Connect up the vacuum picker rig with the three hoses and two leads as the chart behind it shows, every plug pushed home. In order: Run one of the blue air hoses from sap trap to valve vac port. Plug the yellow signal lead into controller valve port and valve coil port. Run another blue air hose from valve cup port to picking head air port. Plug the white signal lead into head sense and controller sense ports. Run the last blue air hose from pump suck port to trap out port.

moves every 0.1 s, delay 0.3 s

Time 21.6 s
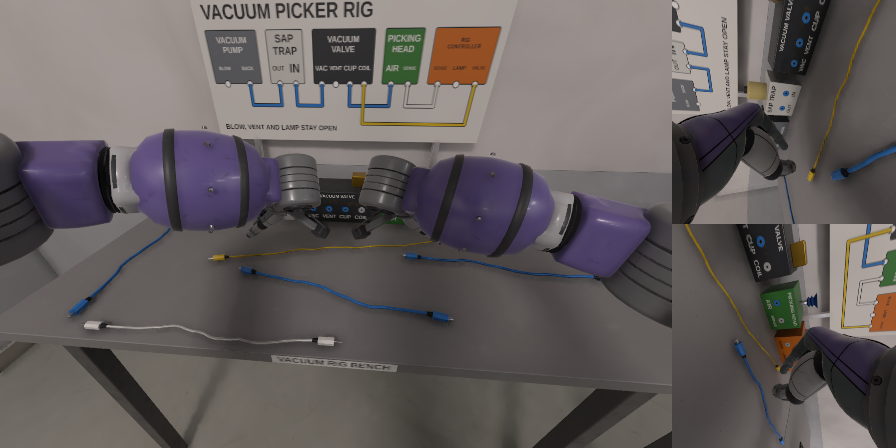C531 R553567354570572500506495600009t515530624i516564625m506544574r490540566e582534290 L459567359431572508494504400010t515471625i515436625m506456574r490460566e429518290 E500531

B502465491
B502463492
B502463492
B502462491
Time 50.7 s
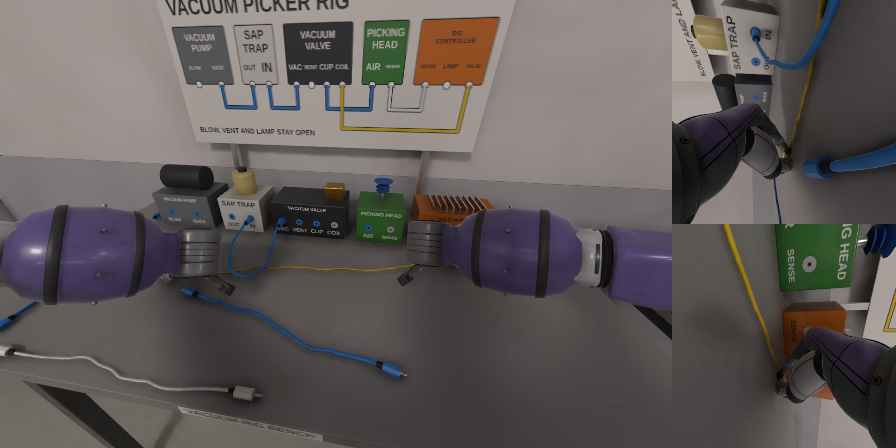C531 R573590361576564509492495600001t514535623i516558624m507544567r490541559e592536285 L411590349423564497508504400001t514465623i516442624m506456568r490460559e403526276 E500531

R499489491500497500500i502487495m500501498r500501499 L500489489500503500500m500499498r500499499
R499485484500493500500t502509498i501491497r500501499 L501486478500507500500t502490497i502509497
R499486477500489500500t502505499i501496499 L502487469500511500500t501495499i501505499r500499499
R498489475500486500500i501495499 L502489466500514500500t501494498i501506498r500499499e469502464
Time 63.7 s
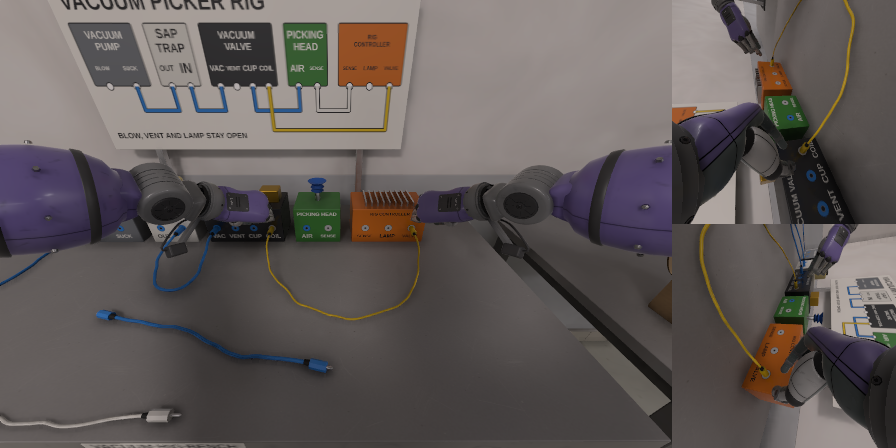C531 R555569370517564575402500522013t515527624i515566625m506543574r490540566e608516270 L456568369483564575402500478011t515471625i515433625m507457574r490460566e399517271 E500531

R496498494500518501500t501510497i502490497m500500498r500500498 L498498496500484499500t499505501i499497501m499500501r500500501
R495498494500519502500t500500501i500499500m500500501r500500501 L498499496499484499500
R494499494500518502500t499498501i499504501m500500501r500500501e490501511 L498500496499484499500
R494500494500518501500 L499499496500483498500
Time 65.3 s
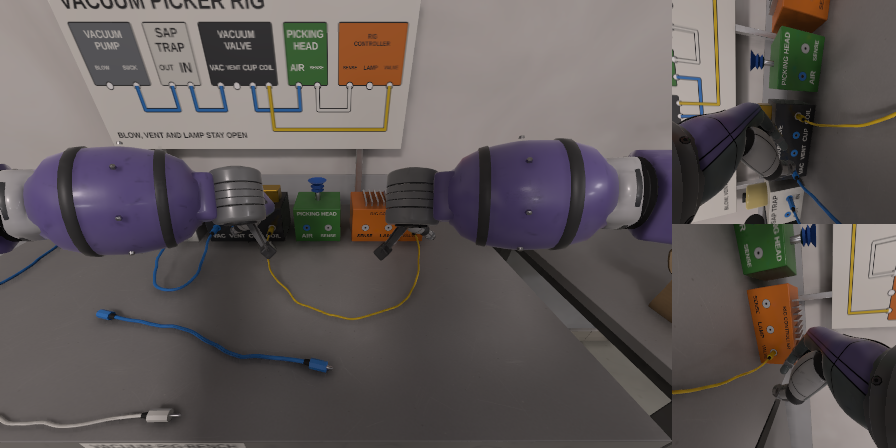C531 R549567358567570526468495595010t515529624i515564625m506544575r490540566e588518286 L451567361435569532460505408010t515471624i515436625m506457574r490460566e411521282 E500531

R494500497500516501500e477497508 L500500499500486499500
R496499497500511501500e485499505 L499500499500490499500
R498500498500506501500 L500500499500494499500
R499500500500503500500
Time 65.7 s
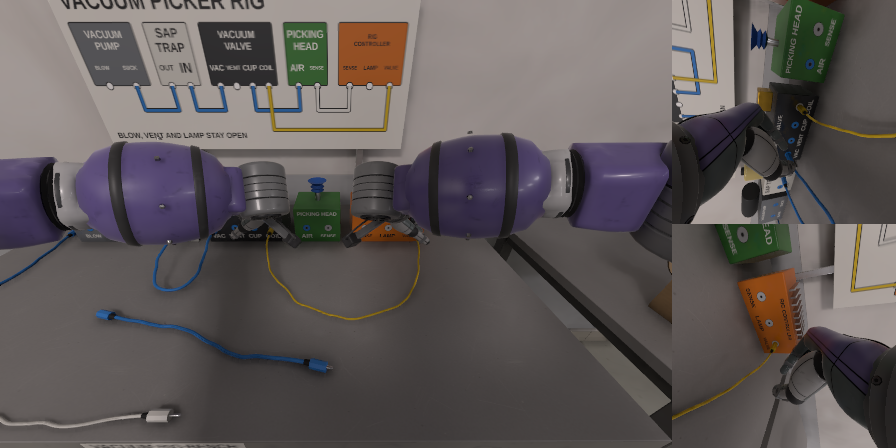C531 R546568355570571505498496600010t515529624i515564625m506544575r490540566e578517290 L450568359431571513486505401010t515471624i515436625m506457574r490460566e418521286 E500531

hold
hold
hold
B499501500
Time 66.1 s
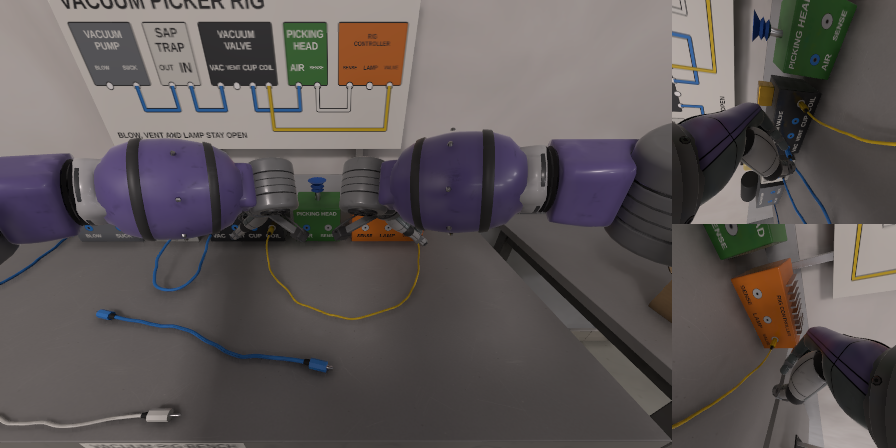C531 R545568354570572498507496600010t515529624i515564625m506544575r490540566e573517292 L450568359431572508494505400010t515471624i515436625m506457574r490460566e421521288 E500531

B498504499
L499500500 B495508498
B492512496
B489516495
B487520494
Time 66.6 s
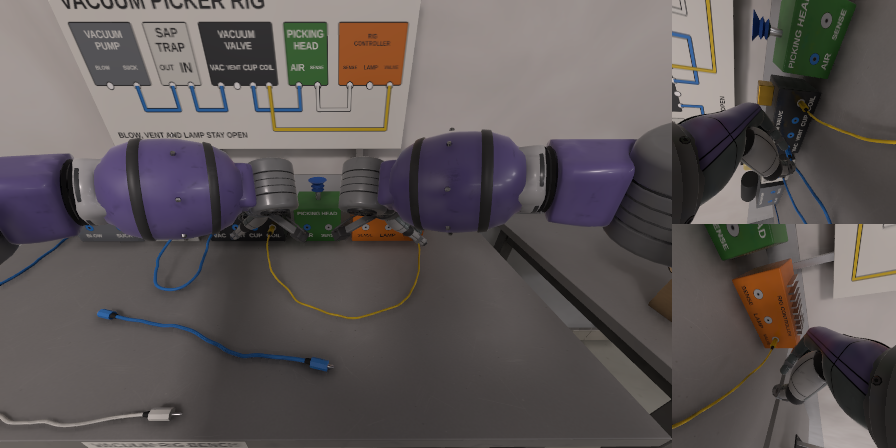C531 R545568354570572499506496600010t515529624i515564625m506544575r490540566e573517292 L450568359431572508493504400010t515471624i515436625m506457574r490460566e421521288 E500531

B485523493
B482527492
B480529491
B479532490
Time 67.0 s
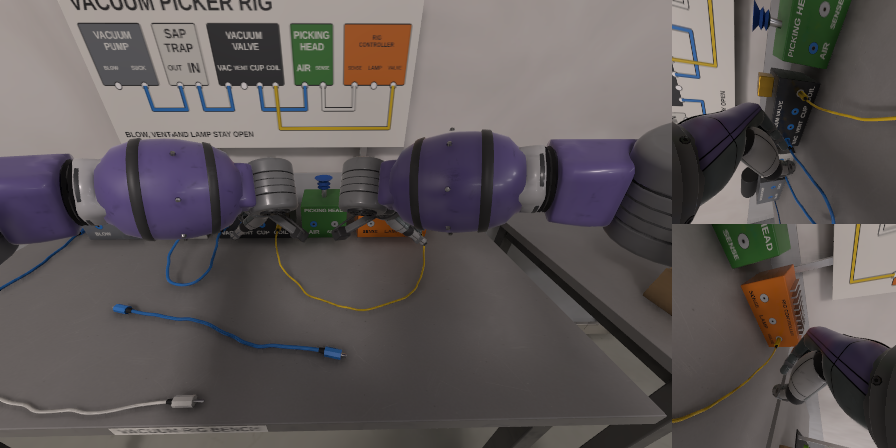C531 R545568354570572499506496600010t515529624i515564625m506544575r490540566e574517293 L450568359431572508493504400010t515471624i515436625m506457574r490460566e422521288 E500531

B478534490
B476537490
B475538489
B475538488
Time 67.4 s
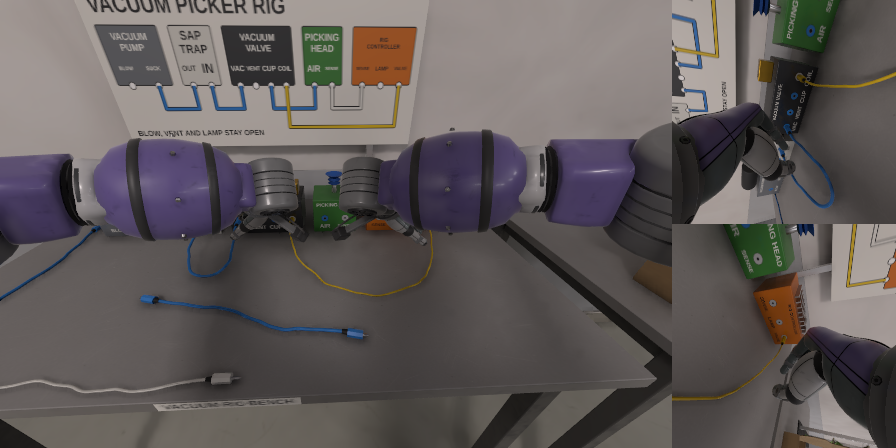C531 R545568354570572499506496600010t515529624i515564625m506544575r490540566e574517294 L450568359431572508493505400010t515471624i515436625m506457574r490460566e422521289 E500531

B475538488
B475538489
B475538489
B476537489
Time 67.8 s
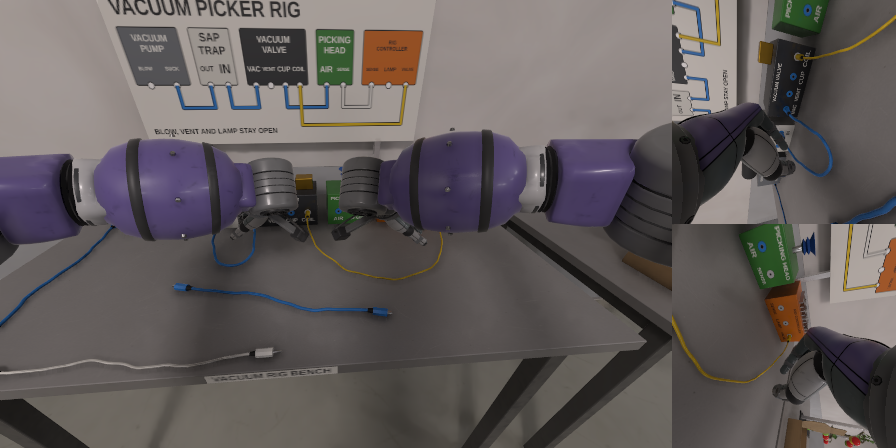C531 R545568354570572499506496600010t515529624i515564625m506544575r490540566e574517294 L450568359431572508493505400010t515471624i515436625m506457574r490460566e422521289 E500531

B477535489
B479532490
B480530491
B482528492
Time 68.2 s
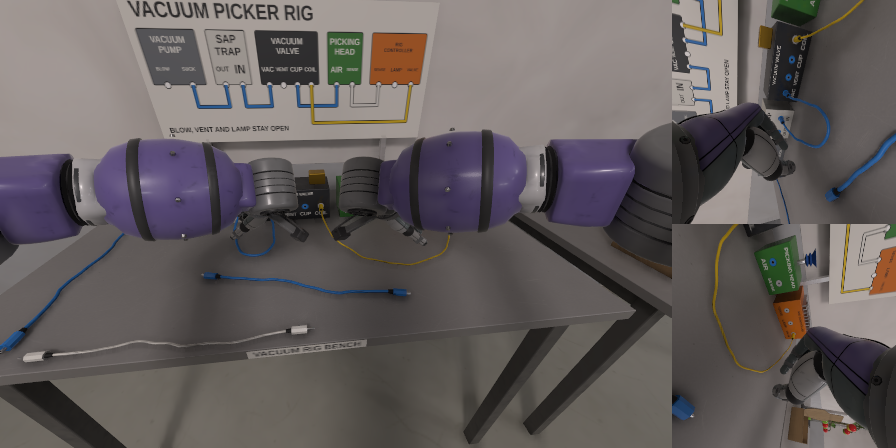C531 R545568354570572499506496600010t515529624i515564625m506544575r490540566e573517292 L450568359431572508493505400010t515471624i515436625m506457574r490460566e421521288 E500531

B484524493
B486521494
B488517495
B492512496
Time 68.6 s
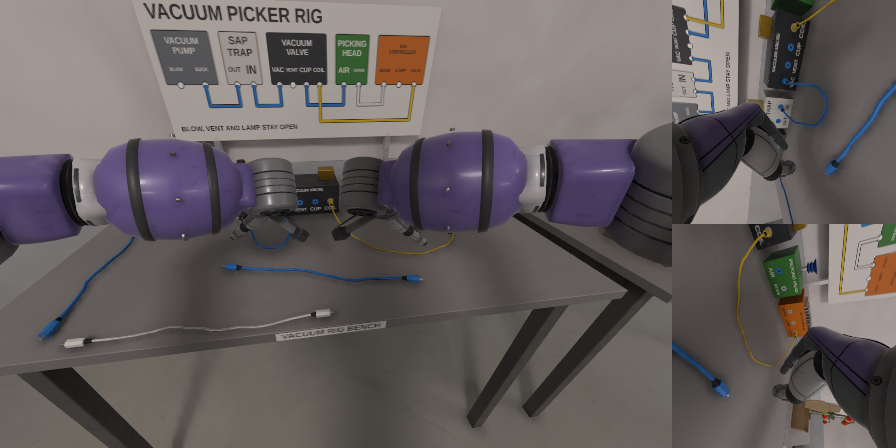C531 R545568354570572499506496600010t515529624i515564625m506544575r490540566e573517292 L450568359431572508493505400010t515471624i515436625m506457574r490460566e421521288 E500531

B495508497
B497505498
hold
hold
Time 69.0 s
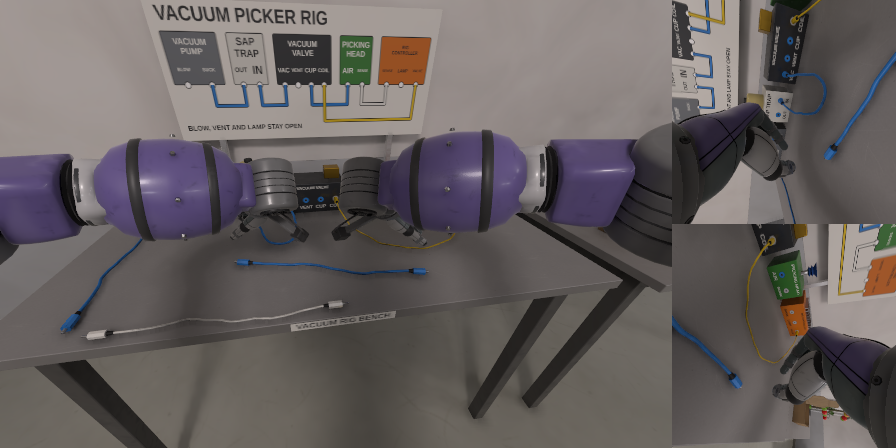C531 R545568354570572499506496600010t515529624i515564625m506544575r490540566e574517293 L450568359431572508493505400010t515471624i515436625m506457574r490460566e421521288 E500531

hold
R501509500500500498500 L501509501500500502500
R501519499500500497500 L502519501500500503500
R501529499500500495500 L503528502500499505500
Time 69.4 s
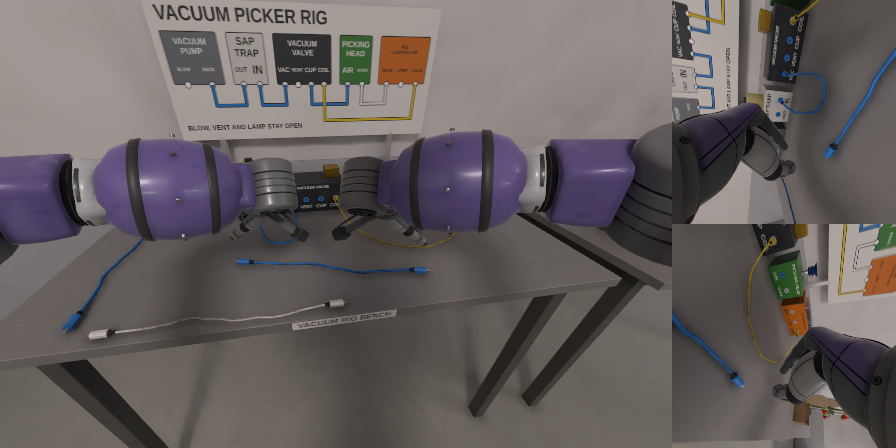C531 R545568354570572499506496600010t515529624i515564625m506544575r490540566e573517292 L450568359431572508493505400010t515471624i515436625m506457574r490460566e421521288 E500531

R502534499499500494500 L503533502500499506500
R501536499499500495500e491518505 L502536502501500505500e512517506
R500534500500500497500e491517504 L501534501501500504500e509516504
R500525500e494513503 L500525500e507514503
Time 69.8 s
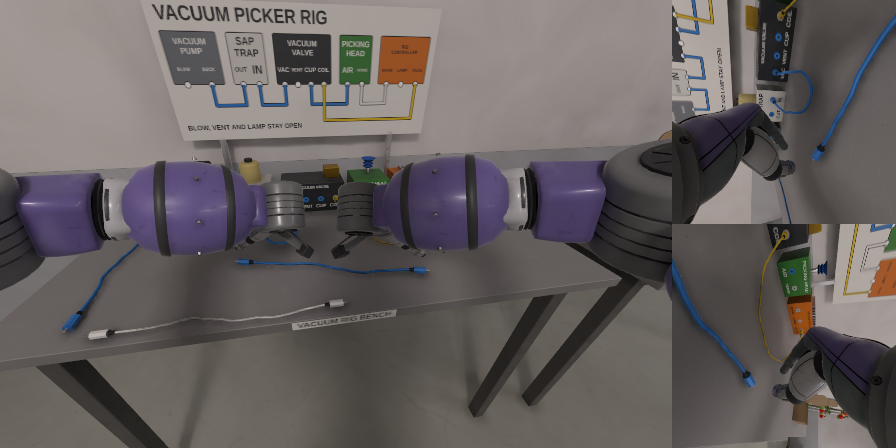C531 R545577354574568498506496600010t515529624i515564625m506544575r490540566e572521293 L451577359427568507494504400010t515471624i515436625m506457574r490460566e424525289 E500531

R500514500500500499500 L501514499e503507501
R500507499 L500507499
R500504500 L499503500
Rt501500500 Lt501500500
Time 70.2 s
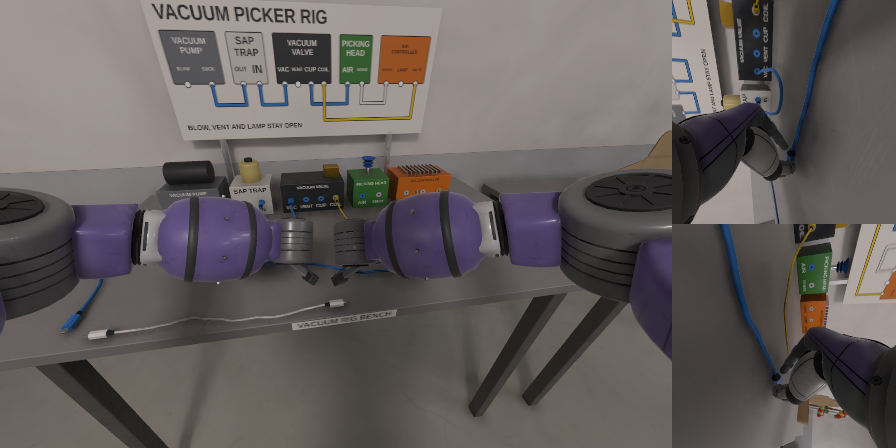C531 R546589353576564498506496600010t515529624i515564625m506544575r490540566e568528295 L451589359424564507494504400010t515471624i515436625m506457574r490460566e428532291 E500531

Lt502500500
Rt503500500 L500502500t503500500
hold
Rt503502500i500498500 Lt503498500i500502500
Rt502504499i500497499m500500499 Lt502497499i500503499
Rt503508498i501493498m500500497r500500498 Lt503492498i501507498m500500497r500500498
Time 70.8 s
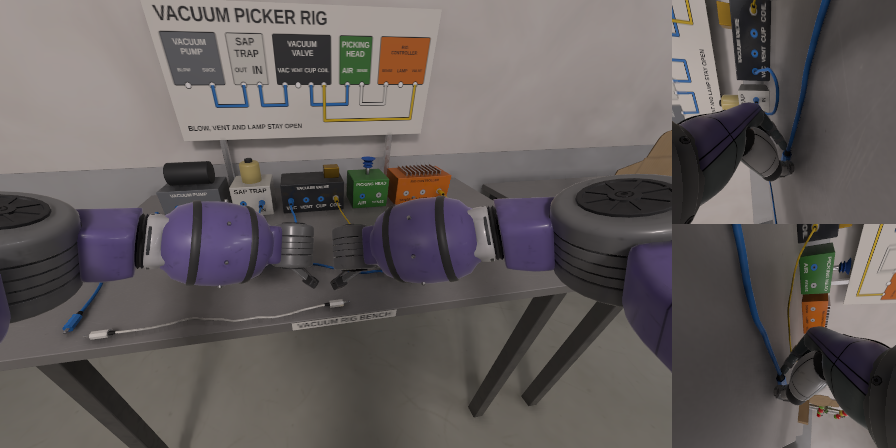C531 R546590354577564498506496600010t513529624i515564625m506544575r490540566e567530295 L451590360424564508494505400009t513471624i515436625m506457574r490460566e428533292 E500531

Rt503512497i502490497r500500497 Lt503488497i502511497r500500497
Rm500500497 Lm500500497
Rm500500497r500500497 Li501507498m500500497r500500497
Ri501492498m500500497r500500497 Li501508498m500500497r500500497
Rm500500497 Lm500500497
Rm500500497r500501497 Lm500500497r500500497
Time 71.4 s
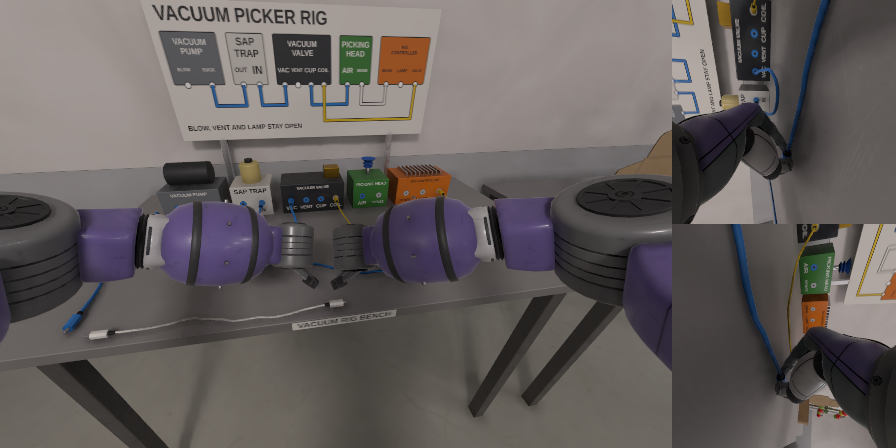C531 R546590354577564498506496600002t514535623i516560624m507544572r490540564e567530295 L451590360424564508494505400002t514465623i516440624m506457571r490460563e428533292 E500531

hold
Rt502508498i501492497m500500497r500501497 Lt502492498i502509497m500500497r500499497
R500500499t502510497i502489496m500500497r500501497 L499500500t502490497i502511496m500500497
R500491499500499500500t503516495i503484494m500500497 L499491500499502500500t503484495i503516494
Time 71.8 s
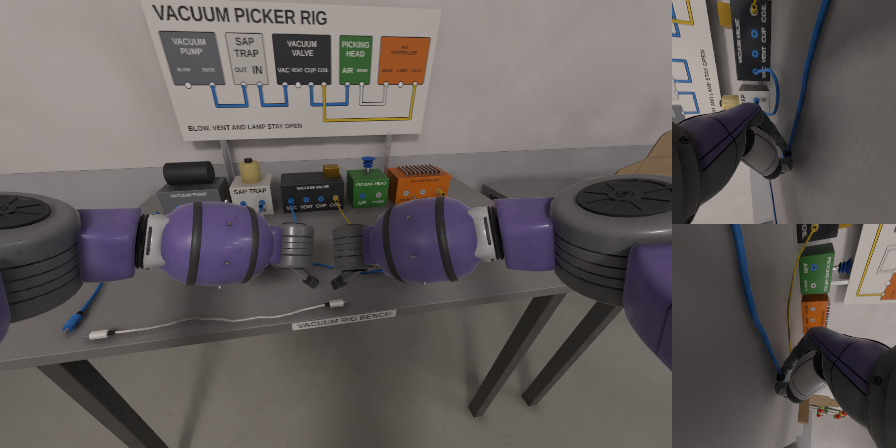C531 R546590354577564498506495600002t514535623i516560624m507544567r490541560e567530295 L451590360424564508494505400002t514465623i516441625m506456567r490460559e428533292 E500531

R500479499500496500500i503483494m500501498r500501498 L500480499499504500500t502483494i502517493m500499498r500499499
R498467499500490500500t502511497i502489497m500501498r500501499 L502468498500509500500t501489497i501511496
R497464498500485500500t501505499i500494499 L503463498500515500500t501495499i501506498m500499498r500499499
R496466498500483500500i500494498 L503465498500518500500r499499499e475477486
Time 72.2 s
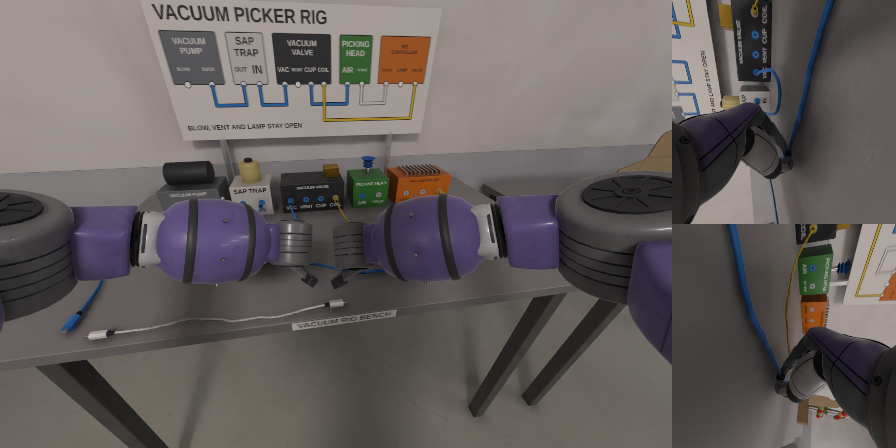C531 R546589353577564499506496600001t514535623i516559624m507544564r490542557e568529295 L451589359424564508493504400001t514465623i516441624m506456564r490459557e428532291 E500531

R496472498500482500500e522479488 L503472497500518500500t502492498i501507498e476480485
R497477499499481500500t501508498i501492498e523482487 L503478498500518500500t501490497i501509497e476486486
R498481498499482500500e523485486 L503481498500518500500t501493498i501506498e477490485
R498487498500487501500t501510497i501491497 L502487498500513499500
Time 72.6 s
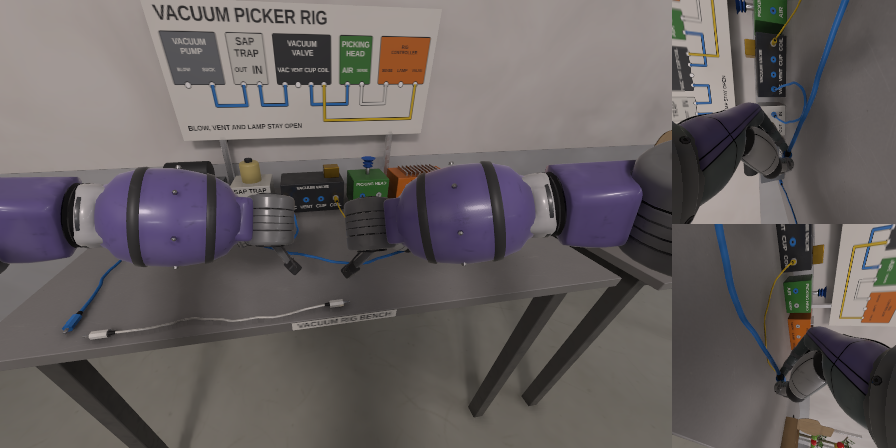C531 R544573353575564516483495598003t514534624i516559625m507545562r490543556e576520292 L453573359427564525470504405003t514466624i516441624m506455562r490457556e419523287 E500531

R499492499500492501500t501508498i501492497 L501492499500509499500
R499497501500496500500 L501497500
hold
R500500500
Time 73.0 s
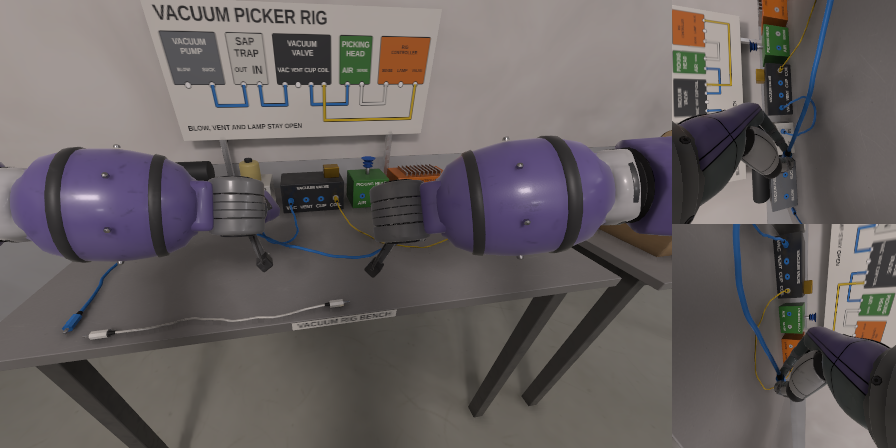C531 R543566353570564532462496592002t514535624i516559625m507545562r490543556e585513286 L454566359435564540451504413003t514465624i516441625m506455562r489457556e410519281 E500531

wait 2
B505496503
B514490508
B525483514
B534476518
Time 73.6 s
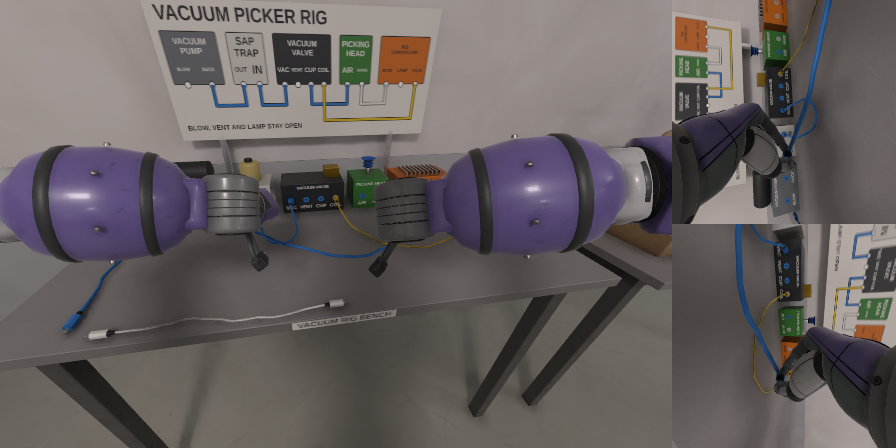C531 R543566353569564535458496591002t514535624i516559625m507545562r490543556e586513285 L454566359436564543448505415003t514465624i516441625m506455562r489457556e409518280 E500531

L500501502 B541471522
B544469525
B546468526
B544469525
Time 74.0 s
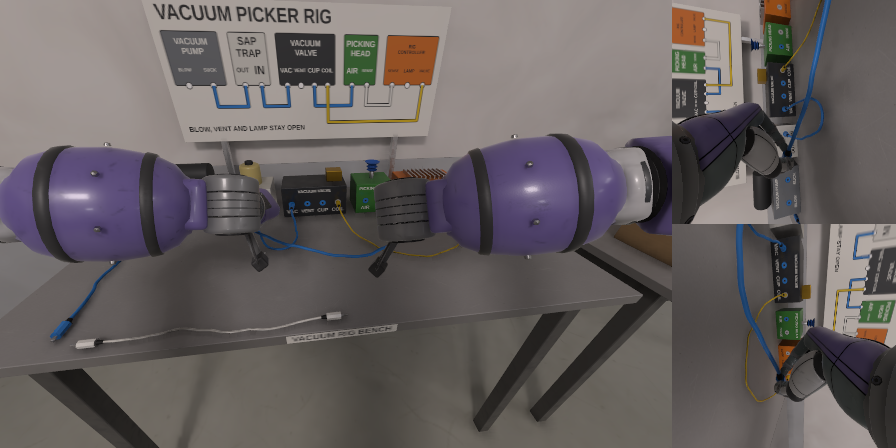C531 R543565353569564535458496591002t514535624i516559625m507545562r490543556e587513286 L454566359436564543448505415003t514465624i516441625m506455562r489457556e409519280 E500531

B541471523
B535476519
B527482515
B518487510
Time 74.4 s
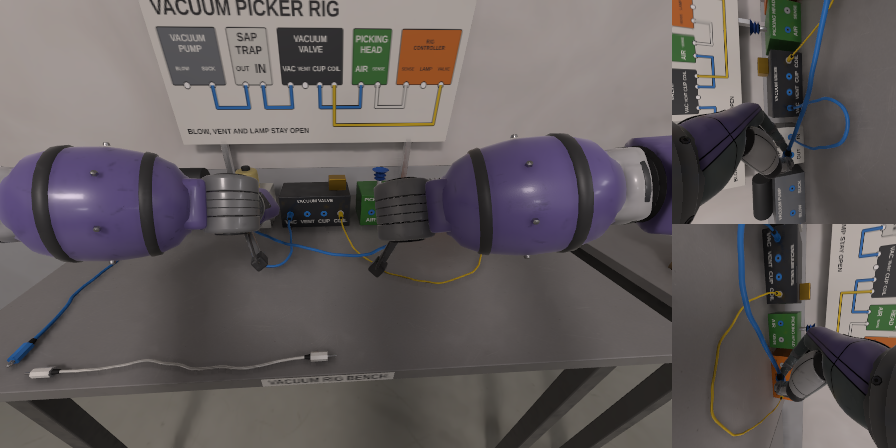C531 R543566353569564534458496591002t514535624i516559625m507545562r490543556e586513285 L454566359436564542448504415003t514465624i516441625m506455562r489457556e409518280 E500531

B507494505
hold
hold
hold
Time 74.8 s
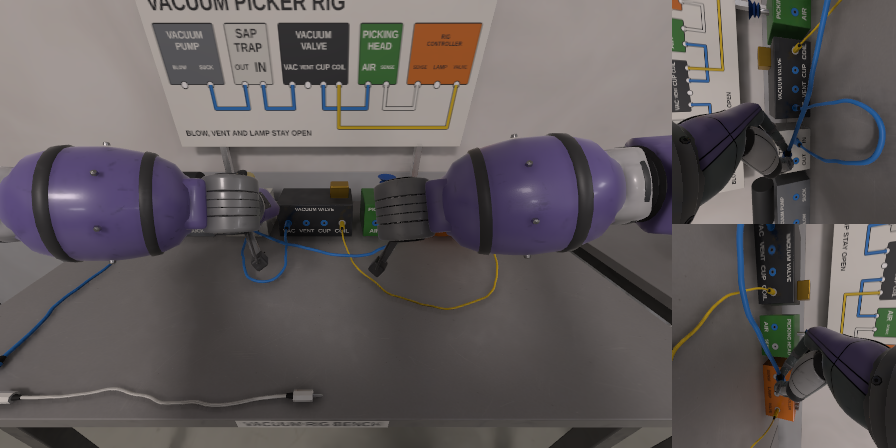C531 R543566353569564534458496591002t514535624i516559625m507545562r490543556e586513285 L454566359436564542448504415003t514465624i516441625m506455562r489457556e409518279 E500531

hold
hold
hold
hold
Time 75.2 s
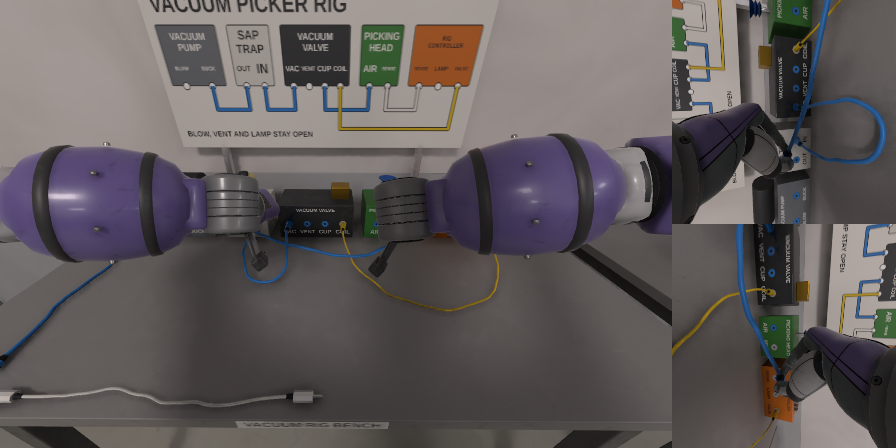C531 R543566353569564535458496591002t514535624i516559625m507545562r490543556e586513286 L454566359436564542448505415003t514465624i516441625m506455562r489457556e409518280 E500531

hold
R499500501500496500500 L504500500500503500500
R497500502500492500500 L509500501500507500500
R495501503500488499500 L515501501500511501500
R494501504500484499500 L519502502500514501500
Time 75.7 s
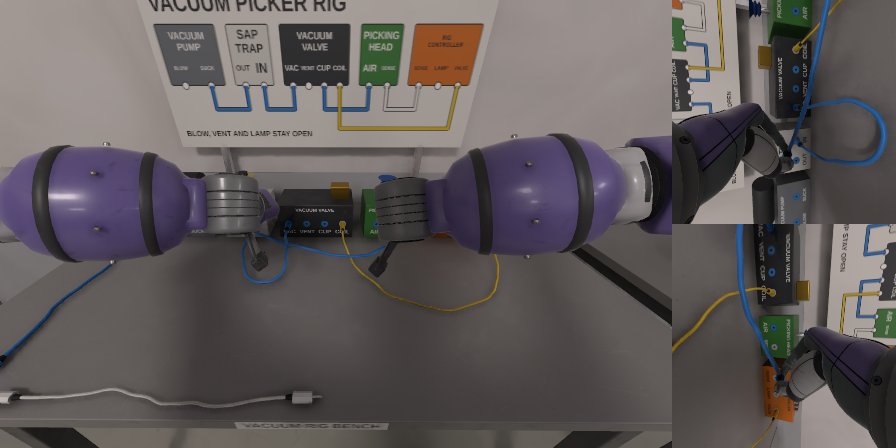C531 R543566353569564534458496591002t514535624i516559625m507545562r490543556e586513285 L454566359436564542448505415003t514465624i516441625m506455562r489457556e409518280 E500531

R494502505499483500500 L520502502499516500500
R494502505499483500500t500510497i501492497 L520501502499516500500
R493502505500483500500t501512496i502490496e513499491 L519501502500515500500
R494502505500482500500t501514495i502488496e512499491 L520502502500516500500
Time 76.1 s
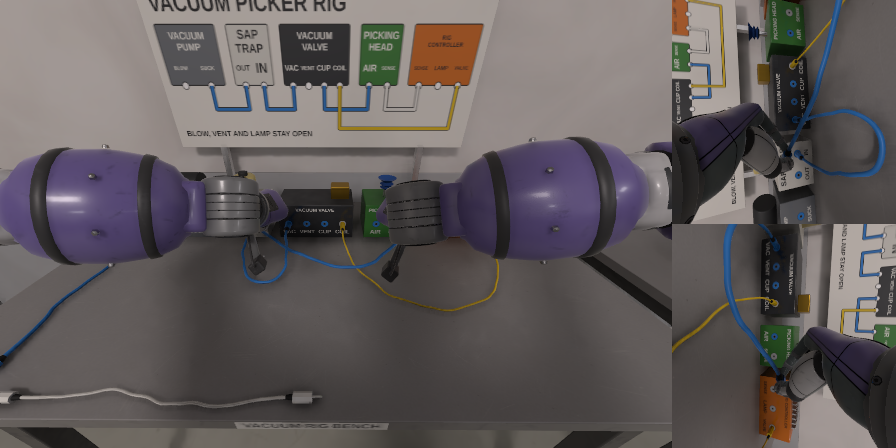C531 R541566355562563546443496582003t514535624i516559625m507545562r490543556e590514283 L460566360443564551436504423003t514465624i516441625m506455562r489457556e409519280 E500531

R494502505500482500500t502516494i502486495 L520503502500516501500
R494503506500483500500t502513496i502488496 L519503503500515501500t500492498i501507498e502498501
R495504506499483499500t503515495i503485495 L519504503500515500500t500493498i501506498e503497501
R495504506499482499500t503516494i503483493 L520503503500516500500t501492498i501507498
